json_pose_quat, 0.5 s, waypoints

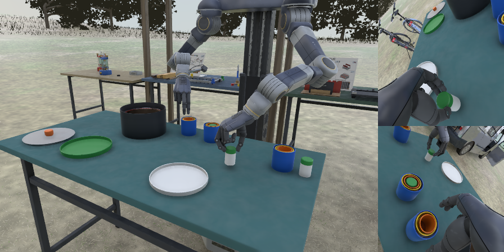R 376 -166 122, 0 0 -100, 85 53 0, 91, tips 15 -6 124, 24 100 126, 6 100 126, -10 41 61, -22 40 56. L 588 142 75, 0 0 -100, -41 91 0, 30, tips 15 -23 124, 24 -68 125, 7 -68 125, -10 -40 65, -21 -39 58. Base. Camera 1354 437 426, -81 -49 -32, -52 86 0
{"right": {"position": [0.376, -0.166, 0.122], "rotation": [0.002, -0.487, -0.874, 0.000], "gripper": 0.091, "thumb": [0.015, -0.006, 0.124], "index": [0.024, 0.100, 0.126], "middle": [0.006, 0.100, 0.126], "ring": [-0.010, 0.041, 0.061], "little": [-0.022, 0.040, 0.056]}, "left": {"position": [0.588, 0.142, 0.075], "rotation": [0.000, -0.210, 0.978, -0.001], "gripper": 0.030, "thumb": [0.015, -0.023, 0.124], "index": [0.024, -0.068, 0.125], "middle": [0.007, -0.068, 0.125], "ring": [-0.010, -0.040, 0.065], "little": [-0.021, -0.039, 0.058]}, "base": [0.000, 0.000, 0.000]}

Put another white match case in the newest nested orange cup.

{"right": {"position": [0.362, -0.273, 0.149], "gripper": 0.096, "thumb": [0.015, -0.010, 0.124], "index": [0.024, 0.104, 0.125], "middle": [0.006, 0.105, 0.126], "ring": [-0.010, 0.042, 0.064], "little": [-0.022, 0.040, 0.058]}, "left": {"position": [0.544, 0.082, 0.148], "rotation": [-0.001, -0.194, 0.981, 0.000], "gripper": 0.014, "thumb": [0.016, -0.040, 0.120], "index": [0.023, -0.059, 0.123], "middle": [0.005, -0.059, 0.123], "ring": [-0.010, -0.040, 0.059], "little": [-0.020, -0.040, 0.055]}}
